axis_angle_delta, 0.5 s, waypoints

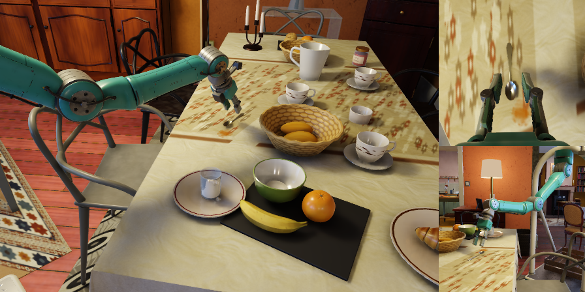R 1160 -103 67, 52 9 -85, 17 -98 0, 34. Camera 347 -816 595, 61 58 -54, 70 -72 2

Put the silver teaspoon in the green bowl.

position: 2.7 1.0 -4.7
